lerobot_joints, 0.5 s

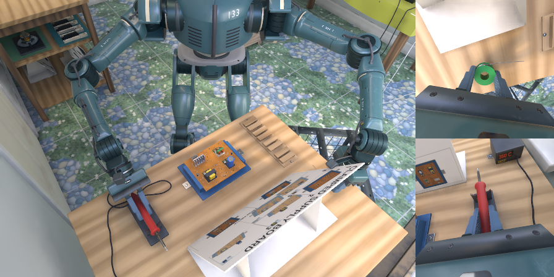R joints 70 43 -78 74 83 -34 -10, 675 -201 45, 63 44 -64, 58 -81 1, 19. L joints 97 48 -113 62 -71 73 106, 565 382 36, 2 -12 -99, -100 -9 -1, 40. Torso joints 238. Base. Camera 1014 -29 852, -60 1 -80, 0 100 1
{"right_j1.pos": 69.6, "right_j2.pos": 42.9, "right_j3.pos": -77.6, "right_j4.pos": 73.9, "right_j5.pos": 83.2, "right_j6.pos": -34.3, "right_j7.pos": -9.5, "right_grip.pos": 17, "left_j1.pos": 96.6, "left_j2.pos": 48.1, "left_j3.pos": -113.3, "left_j4.pos": 62.5, "left_j5.pos": -70.7, "left_j6.pos": 73.3, "left_j7.pos": 105.5, "left_grip.pos": 37, "t1.pos": 238.4, "forward.pos": 0.0, "left.pos": 0.0, "turn_left.pos": 0.0}

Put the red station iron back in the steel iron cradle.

{"right_j1.pos": 68.8, "right_j2.pos": 42.6, "right_j3.pos": -77.6, "right_j4.pos": 73.4, "right_j5.pos": 83.2, "right_j6.pos": -33.5, "right_j7.pos": -10.0, "right_grip.pos": 9, "left_j1.pos": 94.1, "left_j2.pos": 46.5, "left_j3.pos": -113.7, "left_j4.pos": 59.1, "left_j5.pos": -69.8, "left_j6.pos": 70.9, "left_j7.pos": 104.4, "left_grip.pos": 32, "t1.pos": 238.8, "forward.pos": -0.1, "left.pos": -0.1, "turn_left.pos": 0.0}
